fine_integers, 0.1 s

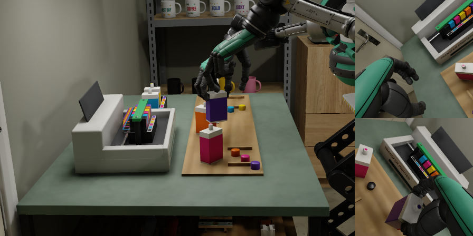R 472 3 148, -1 0 -100, 91 42 -1, 51, tips 15 12 124, 24 78 125, 6 77 125, -10 42 56, -22 41 52. L 431 299 248, 0 0 -100, -100 0 0, 43, tips 15 -18 125, 24 -76 125, 6 -76 125, -10 -40 66, -21 -39 59. Base. Camera 433 1466 528, 10 -95 -29, -99 -9 -4
47187,311,14821,-16836,-26449,40,5054,1519,1206,12443,2357,7772,12511,640,7748,12528,-954,4154,5632,-2163,4118,5162,43070,29949,24785,22220,-22189,-63,4276,1480,-1784,12459,2392,-7560,12550,613,-7560,12514,-1009,-4025,6593,-2148,-3866,5916,0,0,0

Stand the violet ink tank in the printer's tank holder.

47947,-753,19786,-16950,-26374,43,3595,1519,3707,12044,2255,6607,12325,607,6472,12219,-1056,4345,5553,-2159,4207,5074,43051,29942,24777,22222,-22191,-62,4255,1488,-1797,12459,2325,-7520,12517,603,-7627,12532,-1014,-4025,6592,-2117,-3868,5930,9,-6,-4
